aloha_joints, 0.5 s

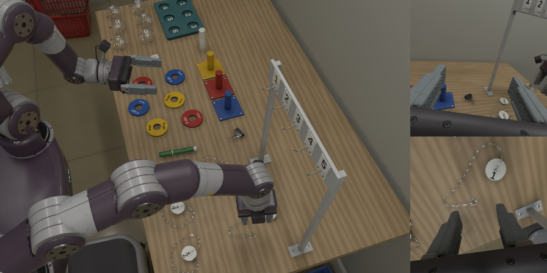R joints -8 60 3 62 -1 49 107, 613 -118 901, 9 0 -100, 98 -16 9, 52. L joints 47 -14 73 106 -65 -80 -166, 423 289 1074, 96 -28 -7, -28 -96 1, 94. Torso joints 714. Camera 421 -480 1875, 10 55 -83, 98 -22 -3
[0.828, -0.243, 1.270, 1.855, -1.138, -1.388, -2.899, 1.00, -0.132, 1.055, 0.060, 1.081, -0.016, 0.855, 1.874, 0.56, 0.714]

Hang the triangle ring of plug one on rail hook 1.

[0.829, -0.242, 1.271, 1.855, -1.139, -1.389, -2.899, 1.00, -0.113, 1.194, 0.050, 0.954, 0.005, 0.900, 2.688, 0.56, 0.714]
